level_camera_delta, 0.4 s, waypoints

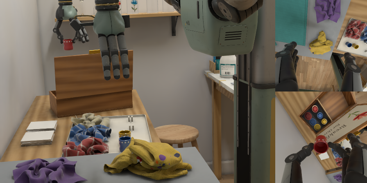R -308 175 1892, 0 100 0, 97 0 -23, 35, tips 0 -28 145, 23 78 145, 0 25 146, -23 78 145. L -75 180 1101, 1 100 0, -22 0 98, 126, tips 0 76 145, 23 -74 147, 0 -74 147, -23 -74 147. Base. Camera 511, -1 22 98, 100 5 0

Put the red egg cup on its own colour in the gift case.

R444610587501500500485t500509497i500501500m500486496r500500500 L500500500500500500500 B500500500
